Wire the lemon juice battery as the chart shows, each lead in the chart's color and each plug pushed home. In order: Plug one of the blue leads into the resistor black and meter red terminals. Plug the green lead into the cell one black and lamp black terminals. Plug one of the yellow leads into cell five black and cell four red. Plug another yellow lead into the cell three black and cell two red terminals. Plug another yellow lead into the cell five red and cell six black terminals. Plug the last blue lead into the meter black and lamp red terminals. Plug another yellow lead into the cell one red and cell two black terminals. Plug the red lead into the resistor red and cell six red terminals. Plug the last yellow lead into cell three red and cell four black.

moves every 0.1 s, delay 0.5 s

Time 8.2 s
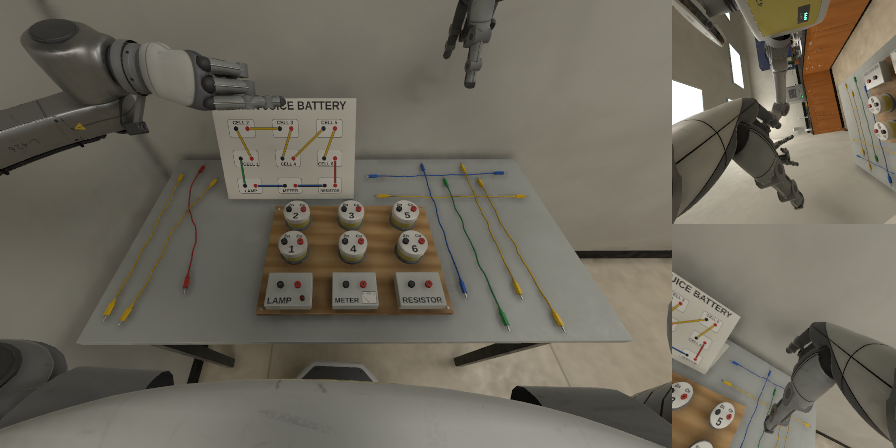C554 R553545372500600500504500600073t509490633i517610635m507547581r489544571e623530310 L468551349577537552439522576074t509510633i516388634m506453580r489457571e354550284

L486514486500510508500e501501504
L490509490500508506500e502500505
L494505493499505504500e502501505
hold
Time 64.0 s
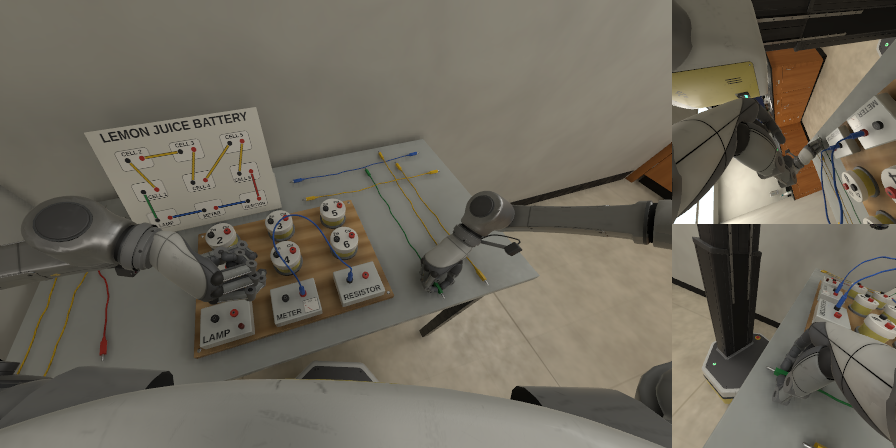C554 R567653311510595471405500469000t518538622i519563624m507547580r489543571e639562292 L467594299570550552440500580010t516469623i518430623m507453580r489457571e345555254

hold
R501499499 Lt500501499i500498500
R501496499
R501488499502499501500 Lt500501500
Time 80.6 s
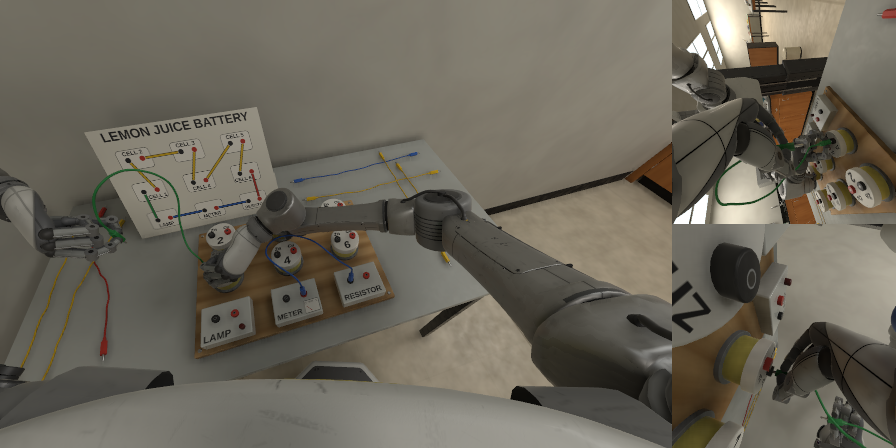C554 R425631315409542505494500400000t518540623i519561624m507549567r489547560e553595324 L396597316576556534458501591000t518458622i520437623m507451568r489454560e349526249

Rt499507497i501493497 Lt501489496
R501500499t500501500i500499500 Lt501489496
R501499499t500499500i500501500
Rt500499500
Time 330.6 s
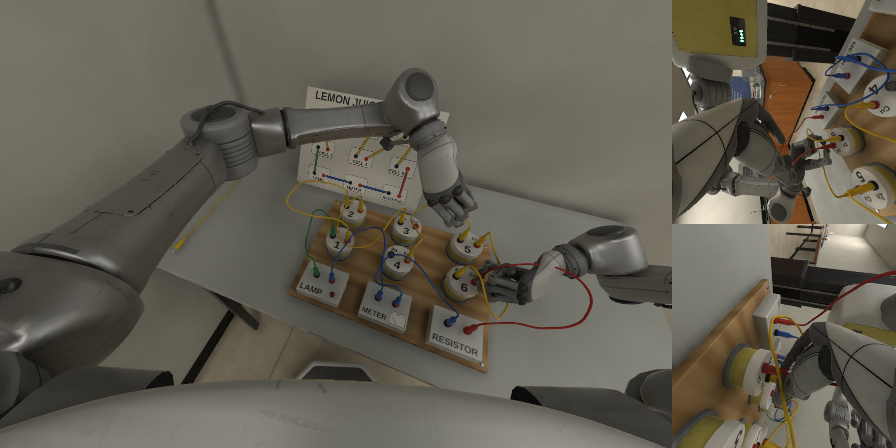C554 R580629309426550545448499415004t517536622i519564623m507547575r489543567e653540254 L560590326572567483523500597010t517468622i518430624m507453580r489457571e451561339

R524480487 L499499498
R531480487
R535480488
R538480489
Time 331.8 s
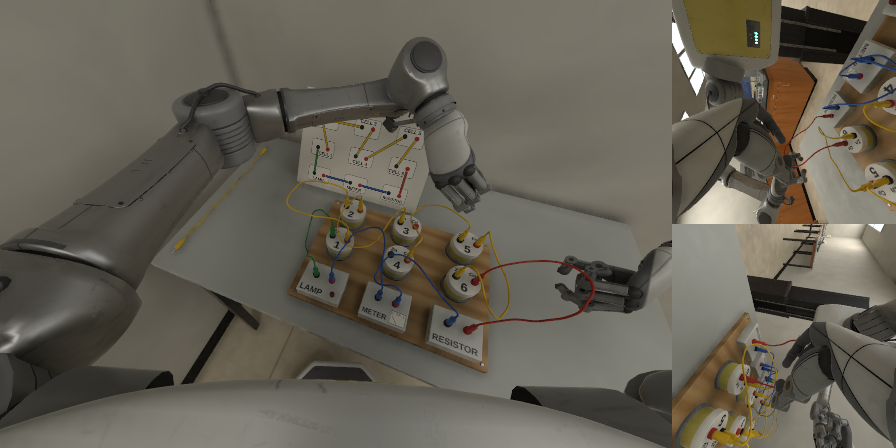C554 R608608299426550545448500415011t517532622i518570624m506547580r489543571e651523237 L560581326572567483523500597010t517468622i518430624m507453580r489457571e451556340

R504480500e500501495
R501491500
hold
hold
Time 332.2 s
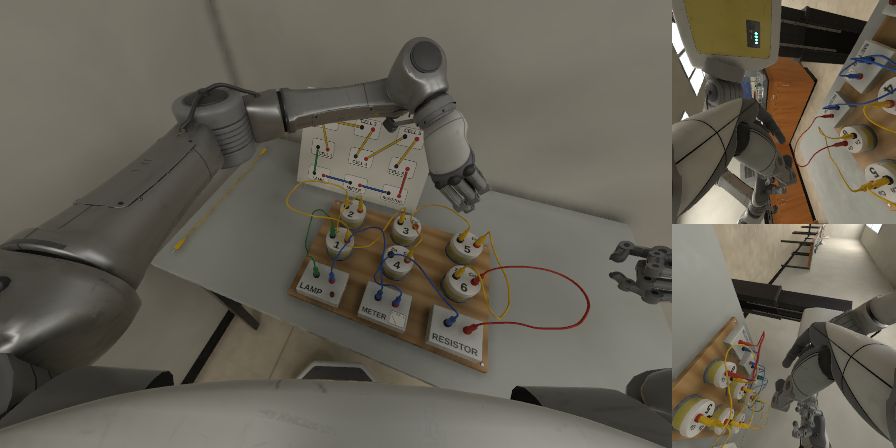C554 R617591298426551545448500415011t517532622i518570624m506547580r489543571e648515230 L560581326572567483523500597010t517468622i518430624m507453580r489457571e451556340

hold
hold
B503500507
B509499521
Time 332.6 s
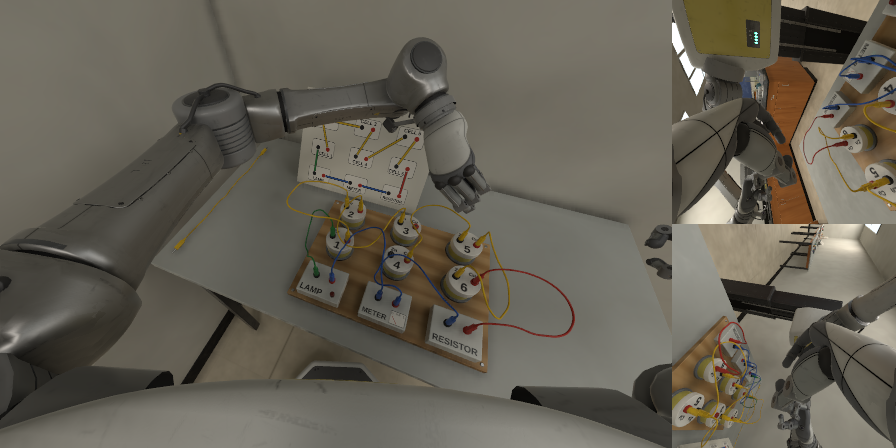C554 R620582298426550545448500415011t517532622i518570624m506547580r489543571e647513227 L560581326572567483523500597010t517468622i518430624m507453580r489457571e451556340

B516499537
B522499551
B527499561
B529499567
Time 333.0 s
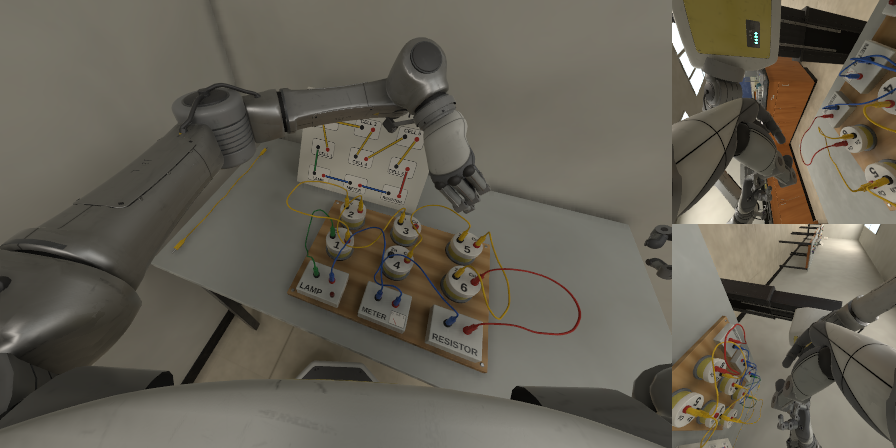C554 R620582298426550545448499415011t517532622i518570624m506547580r489543571e647514227 L560581326572567483523500597010t517468622i518430624m507453580r489457571e451556340

B529500568
B527500564
B524499556
B519499544
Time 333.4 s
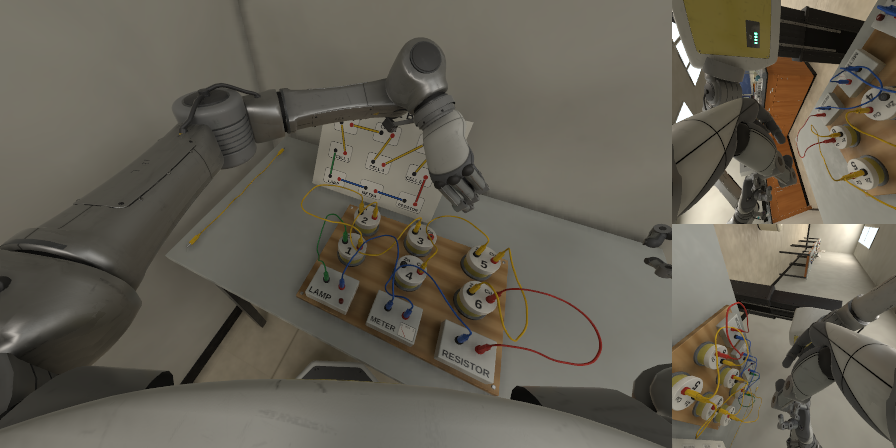C554 R619582299426550545448500415011t517532622i518570624m506547580r489543571e646514228 L560581327572567483523500597010t517468622i518430624m507453580r489457571e450557341

B512500528
hold
hold
hold
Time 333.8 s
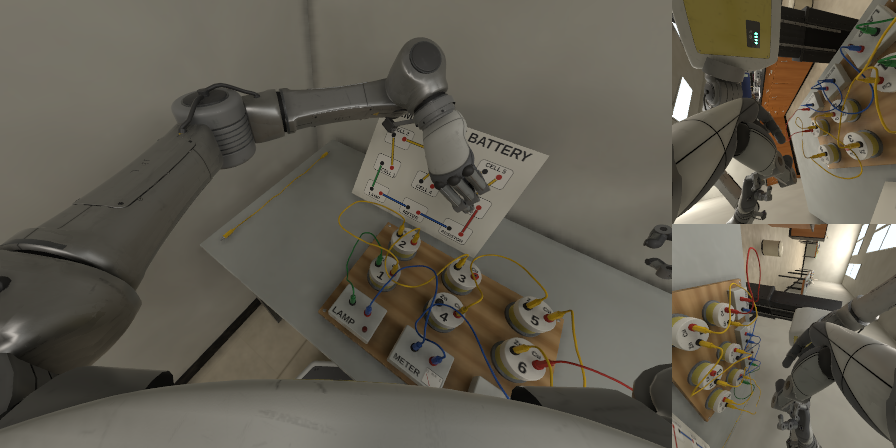C554 R619582298426550545448499415011t517532622i518570624m506547580r489543571e647513226 L560581325572567483523500597010t517468622i518430624m507453580r489457571e450556339

hold
hold
hold
hold
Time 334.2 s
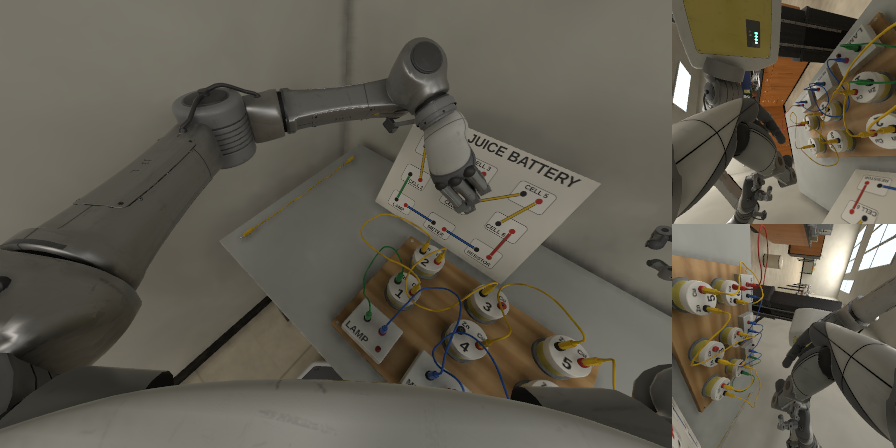C554 R620582297426550544448499414011t517532622i518570624m506547580r489543571e647513225 L560581325572567482523501597010t517468622i518430624m507453580r489457571e451556338

hold
R498499498 L498498497
R492501501499502500500t500501500 L493496499
R483503504496503499500 L485492500
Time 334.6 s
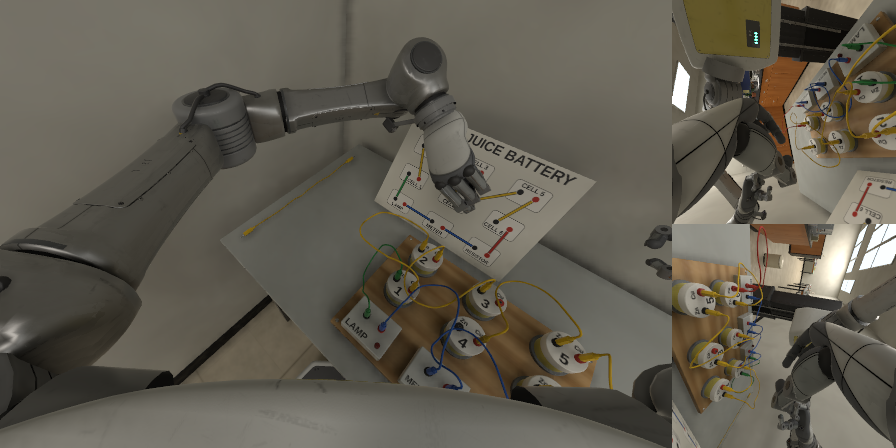C554 R620582298426550545448499415011t517532622i518570624m506547580r489543571e647514227 L560581326572567483523500597010t517468622i518430624m507453580r489457571e451556340

R470506508493506499500 L472486500
R458508512491509499500 L462481501
R451508514490511498500 L456477500
R448508515489511498500 L454476500
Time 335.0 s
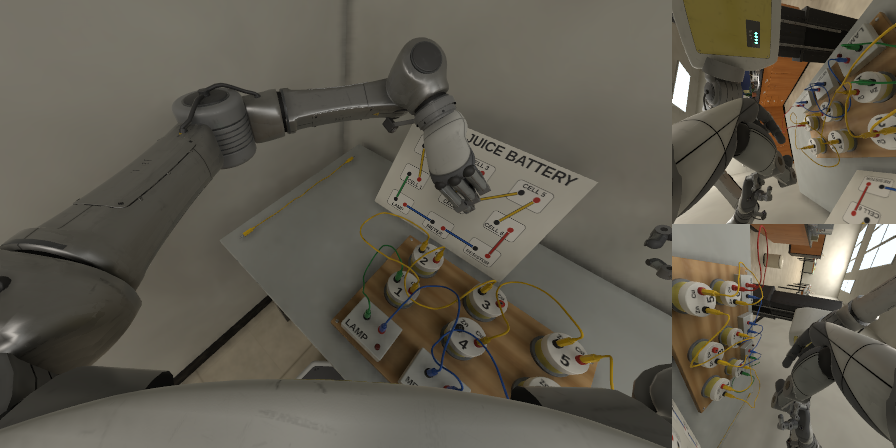C554 R619582298426550545448500415011t517532622i518570624m506547580r489543571e647514227 L560581326572567483523500597010t517468622i518430624m507453580r489457571e451556340

R449508515489511499500 L455476500
R449507515489512499500 L455476501
R448507515489512499500 L455476501
R448507515489511499500 L454475500
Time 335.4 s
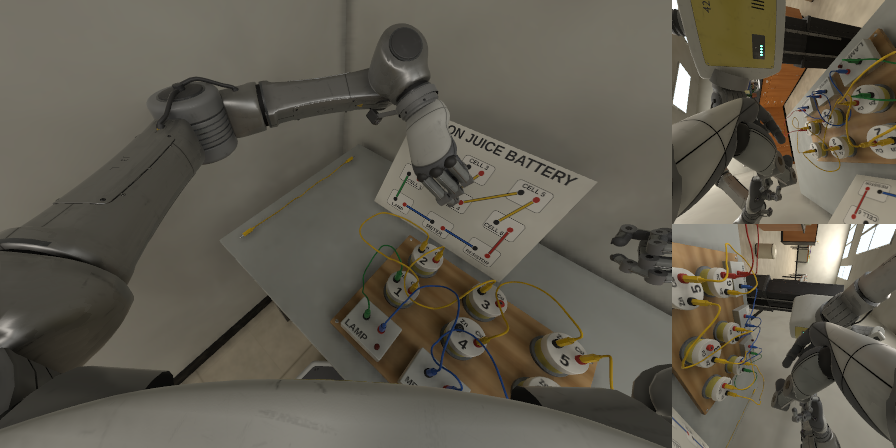C554 R608585302430555546441492420010t517532622i518570624m506547580r489543571e647514228 L550576326572567483523500597010t517468622i518430624m507453580r489457571e441554341

R448507516489511499500 L454476500
R448507516489512498500 L455476500
R448506516490512498500 L456477500
R448506516490512499500e500523544 L459478500
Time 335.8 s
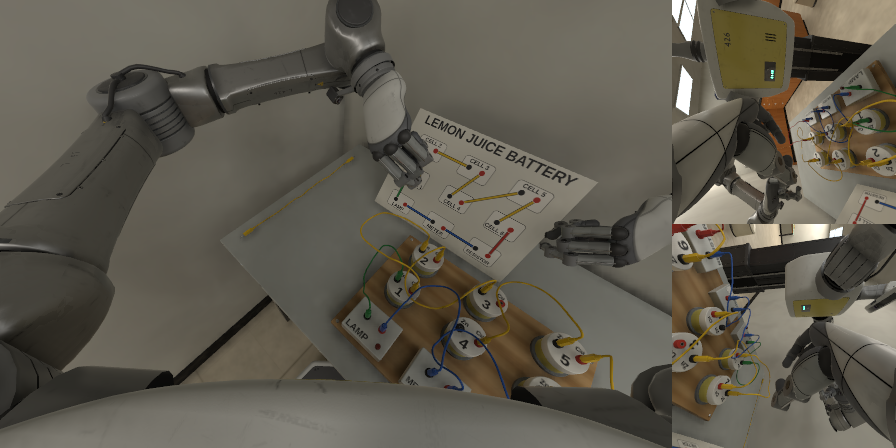C554 R587589309440565546428481433010t517532622i518570624m506547580r489543571e649517232 L531566327573567483523500597010t517468622i518430624m507453580r489457571e424550339

R448507516489511499500 L469483500
R448507516489511499500 L480489500
R448507517489512499500 L491495500
R448507517489512499500 L497498499
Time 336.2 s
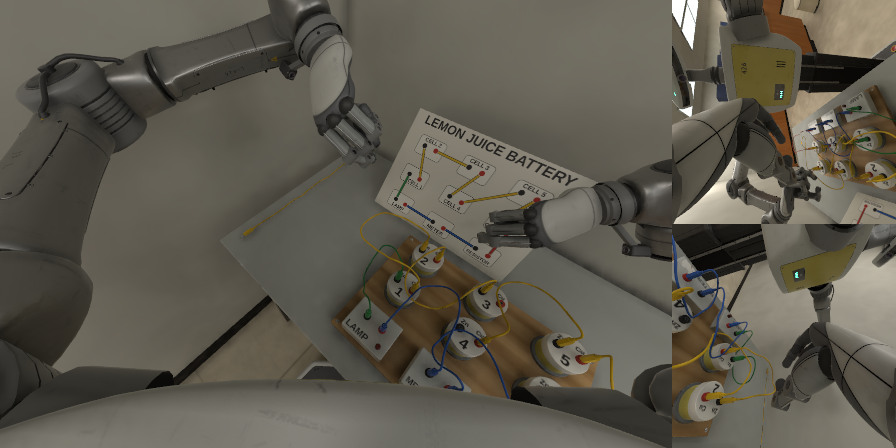C554 R566593316449574544418473450010t517532622i518570624m506547580r489543571e652524244 L512556327573567483523500597010t517468622i518430624m507453580r489457571e408546335

R448507517490511499500
R448507516490511498500
R447507516489511498500
R447507516489511498500
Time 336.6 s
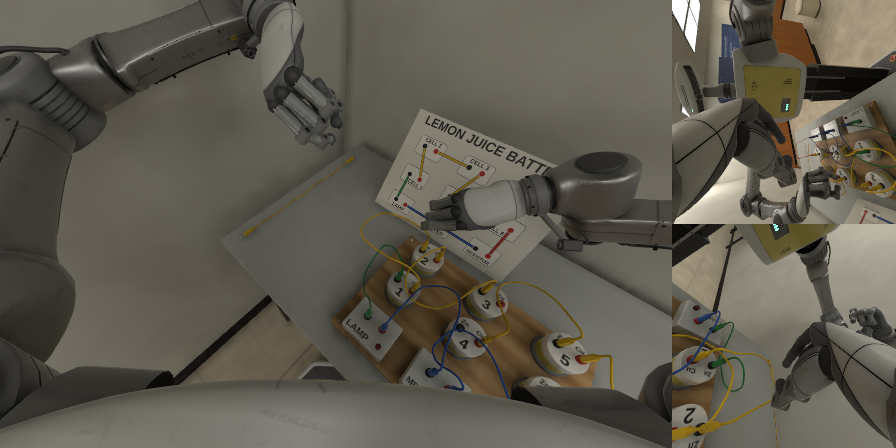C554 R545598323458582538410468469010t517532622i518570624m506547580r489543571e651534264 L499549328573567483523500597010t517468622i518430624m507453580r489457571e399543331

R448508517490512499500
R449508517490512499500
R449508517490511498500
R449507517490511498500
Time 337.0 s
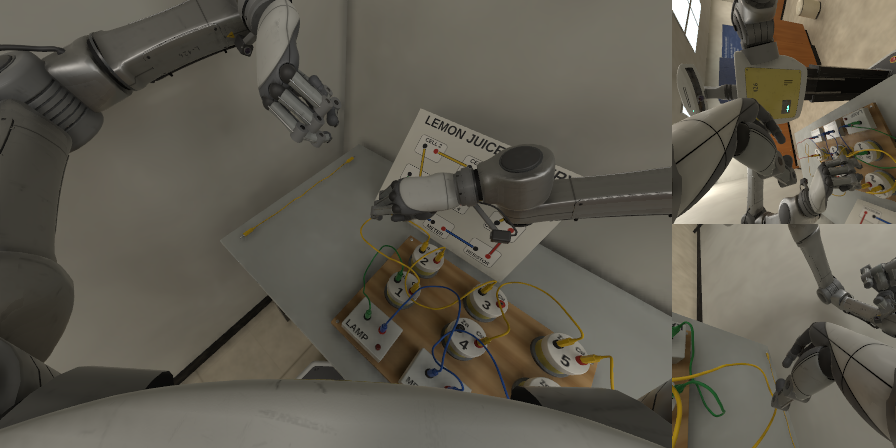C554 R523602330465589530406467490010t517532622i518570624m506547580r489543571e639534291 L498549328572567483523500597010t517468622i518430624m507453580r489457571e398542330

R448507517489512499500
R448508517489512499500
R449508518490512499500
R450508518490511499500
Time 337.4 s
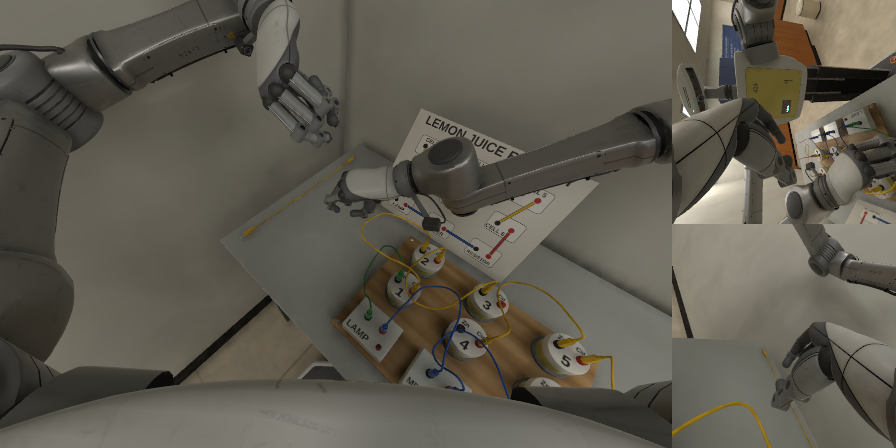C554 R502606337471594520406469511010t517532622i518570624m506547580r489543571e618530314 L499549328572567483523500597010t517468622i518430624m507453580r489457571e399542330

R451511517490511499500
R452515516490512498500
R456521515490512498500
R459528515490512499500
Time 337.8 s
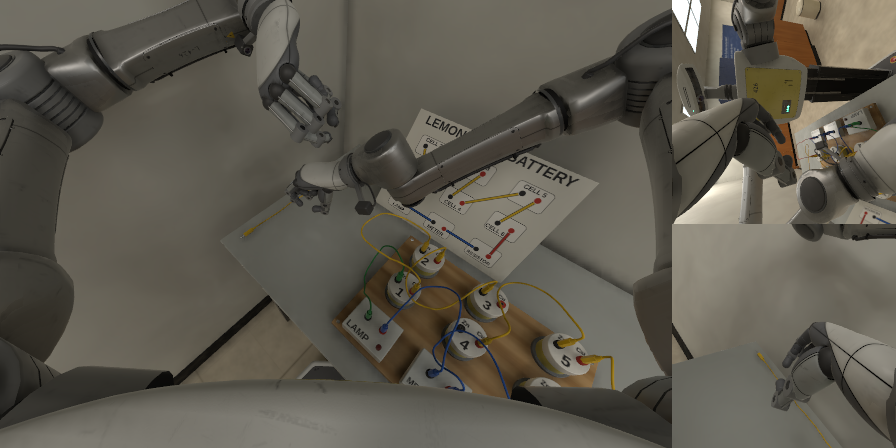C554 R480610344476597507408475531010t517532622i518570624m506547580r489543571e594529328 L499549327572567483523500597010t517468622i518430624m507453580r489457571e399542330

R462533514490512499500e450522502
R465535513490511499500e450522499
R471534511492509500500e457524497
R479533508495507500500e469528497
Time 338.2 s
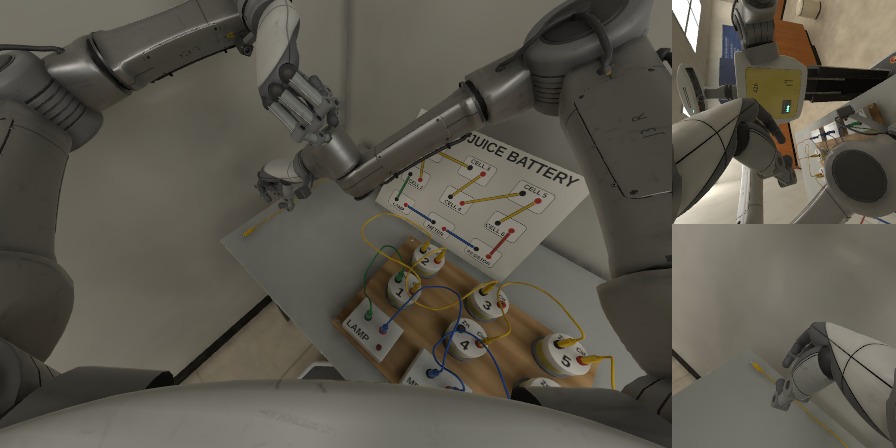C554 R460615351479598495414485549010t517532622i518570624m506547580r489543571e570529334 L499549327572567483523500597010t517468622i518430624m507453580r489457571e399542330

R489532504498504500500
R497529501
R501522499
R501513500
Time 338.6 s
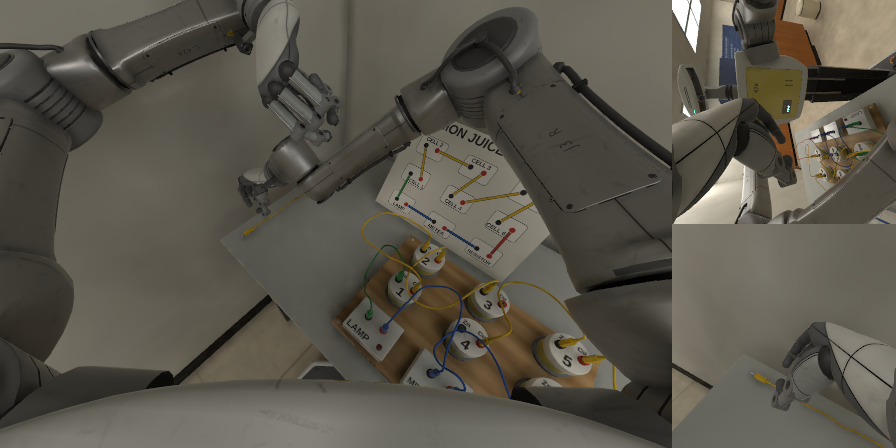C554 R443628357480596482424496564010t517532622i518570624m506547580r489543571e548536335 L499549327572567483523500597010t517468622i518430624m507453580r489457571e399542330

R501506499
hold
hold
R501499499
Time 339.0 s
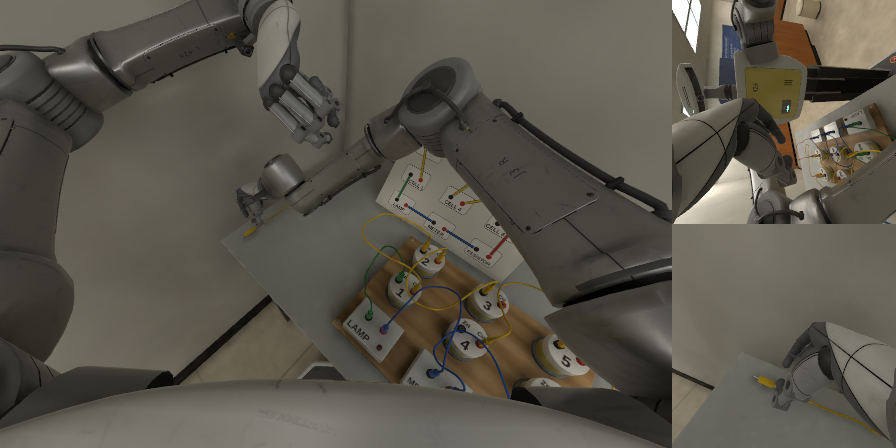C554 R437643359479595477428501569010t517532622i518570624m506547580r489543571e539548334 L499549327572567483523500597010t517468622i518430624m507453580r489457571e399542330

hold
hold
R502499499 L502499498
R503499499 L503499498
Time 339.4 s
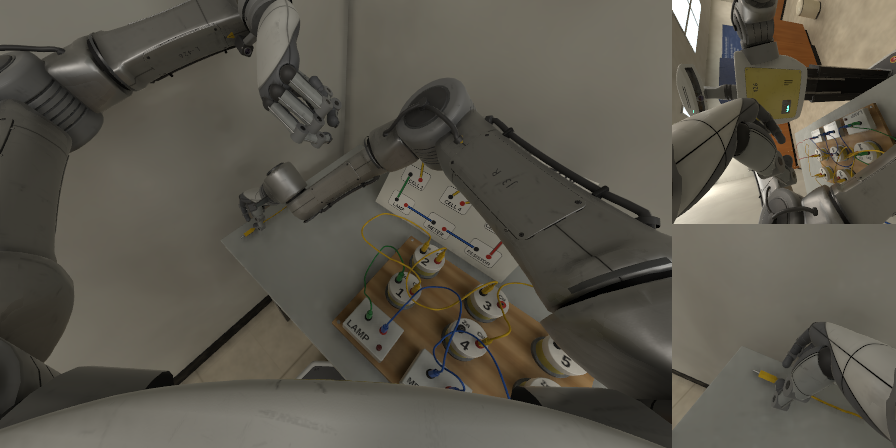C554 R437647359479595478428500569010t517532622i518570624m506547580r489543571e540553334 L499549327573567483523500597010t517468622i518430624m507453580r489457571e399542330

hold
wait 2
R498501496
R495505492
R493509489
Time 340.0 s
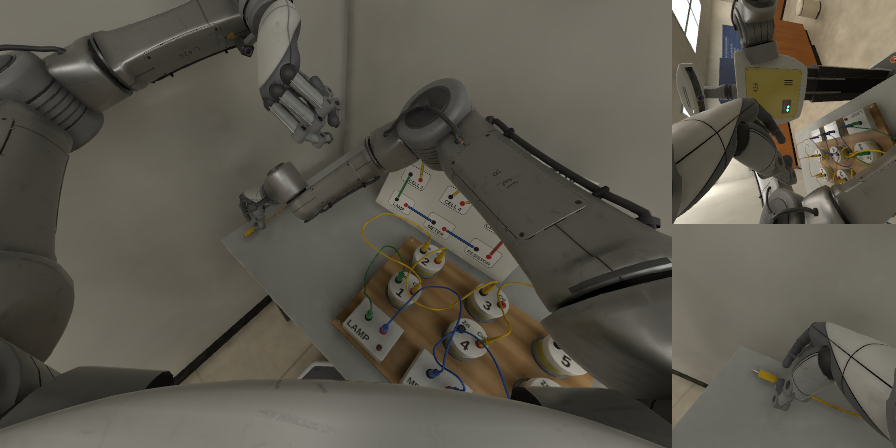C554 R438647359479595478428500569010t517532622i518570624m506547580r489543571e540553334 L499549327573567483523500597010t517468622i518430624m507453580r489457571e399542330

R492511488499501500500
R494511491
R497509494
R500506498
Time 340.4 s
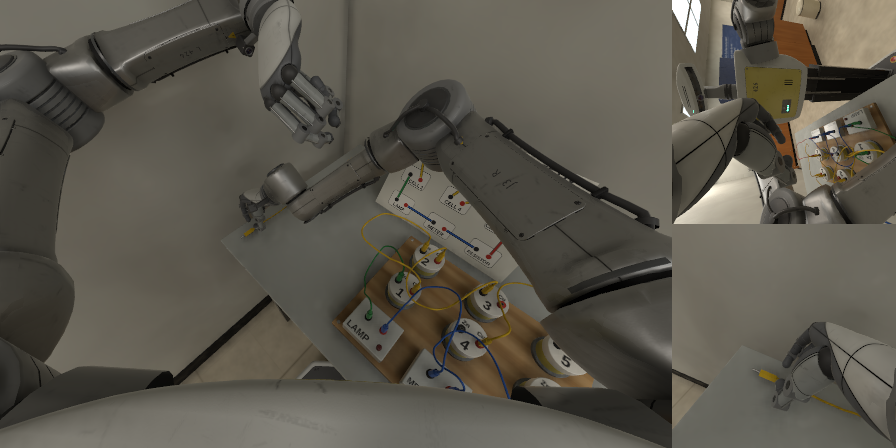C554 R437648358479595478428500569010t517532622i518570624m506547580r489543571e540553334 L499549327572567483523500597010t517468622i518430624m507453580r489457571e399542330

R501504499
R502503499i500499500
hold
L501500499
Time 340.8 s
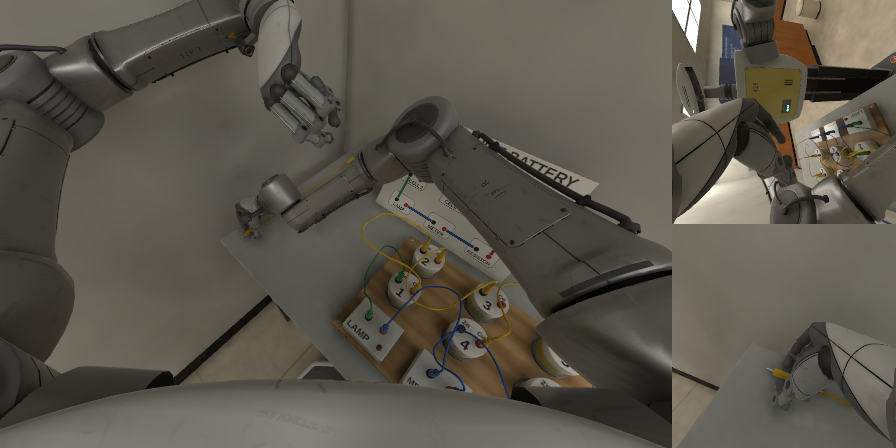C554 R434653355479595477428501570010t517532622i518570624m506547580r489543571e537558333 L499549327572567483523500597010t517468622i518430624m507453580r489457571e400542330

Rt501503501i500497501
Rt501504501i500496501
hold
Rt501505500i500495500
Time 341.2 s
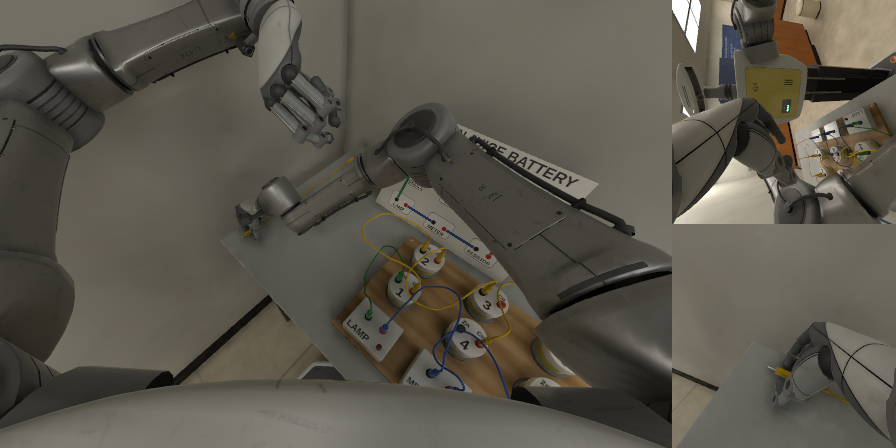C554 R433654355478595478428500570010t517533622i518570623m506547580r489543571e537560333 L499549327572567483523500597010t517468622i518430624m507453580r489457571e399542331

Rt501505500i500495500
Rt501505500
R501502498t500499500i500501500
Rt500502499i500498499m500500499
Rt500504498i500496498m500500497r500501498
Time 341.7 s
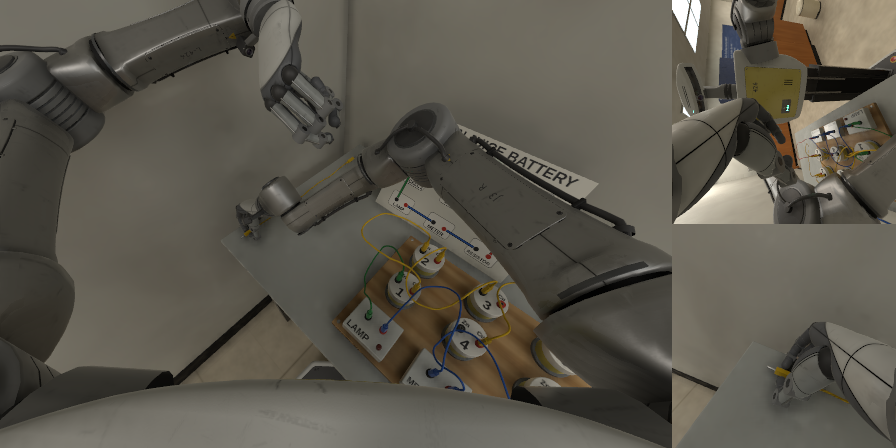C554 R433654355478595478428500570005t517536622i519567624m506547580r489543571e537560333 L499549327572567483523500597010t517468622i518430624m507453580r489457571e399543331

Rt500504499m500500496r500500497
Rt500504499r500500497
Rt500503500m500500497r500500497
hold
Rm500500497r500501498
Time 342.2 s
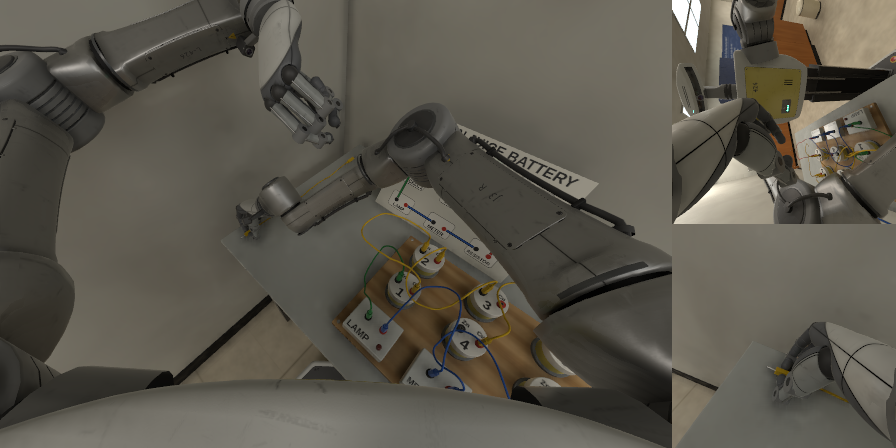C554 R433654355478595477428500570001t518539622i519564623m506547580r489543571e537560333 L499549327572567483523500597010t517468622i518430624m507453580r489457571e399543331

hold
R501500498 Lt500502500i500499500
R501497498
R503491498501499500500
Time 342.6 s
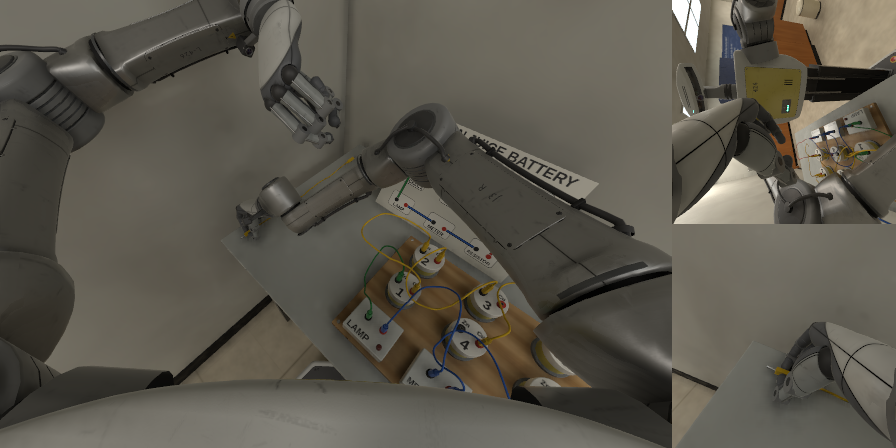C554 R433654355479595477428500570000t518539621i519564622m507547576r489544567e537561333 L499549327572567483523500597010t517468622i518430624m507453580r489457571e399543330

R506484498503498500500t500504499m500501499r500500499
R513479497505495501500t500503499i500498500r500501498
R521477495508492501500t500502499
R527475494510489501500
R531475493512488501500t500503499i501497499m500500499e535485505
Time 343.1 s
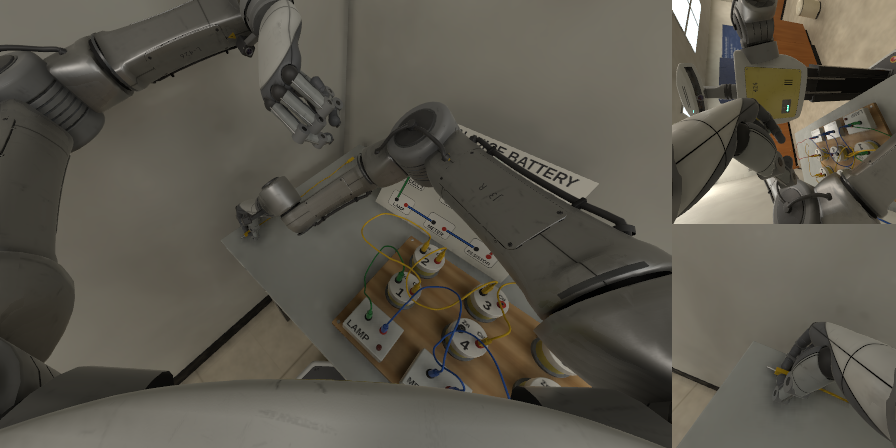C554 R434653354479595477428501570000t518540622i519563622m507547573r489544566e537560333 L499549327573567483523500597012t516470622i518429624m507453580r489457571e399542330

R532474492513487501500t500504499i501496499m500500498r500500499
R532474492513487501500t500505498i501495498m500500497r500501498
R533474493512487501500t500505498m500501497r500501498
R534475493512487501500t500506497i501494497r500501498
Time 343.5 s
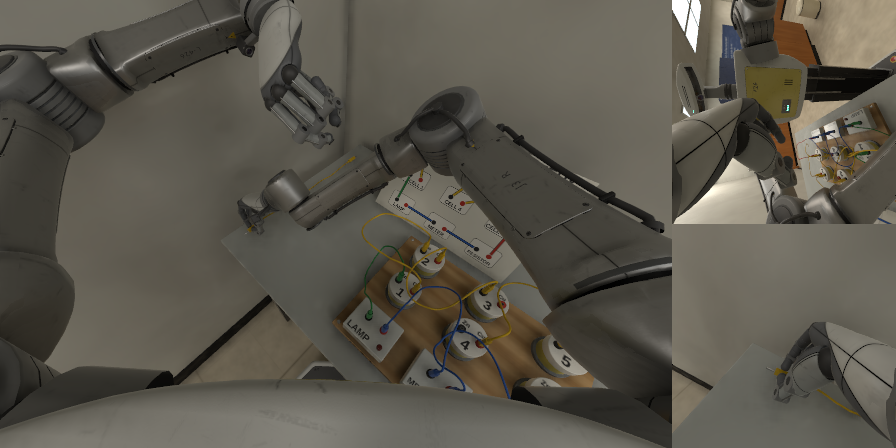C554 R440645354479597485423493563000t518541622i519563623m507548572r489545564e545556335 L499549327573567483523500597012t516470622i518429624m507453580r489457571e400542330

R534475493513486501500t500506497
R533475493513486500500t500507497i501493497
R533476493513487500500t500507498
R533476492512487501500
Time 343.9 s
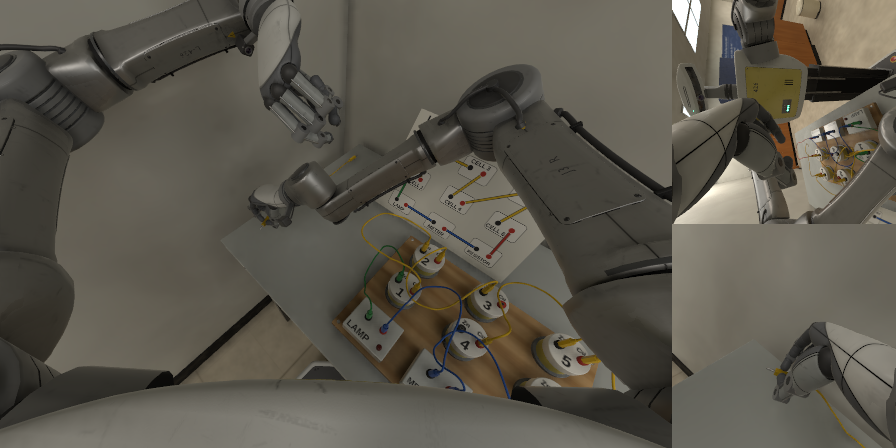C554 R453634351479598501413481545000t518541622i519562623m507548570r489546562e562549336 L499549327573567483523500597012t516470622i518429624m507453580r489457571e399542330

R533475493512487501500
R534475493513487501500
R534476493513487501500
R533476493513486501500
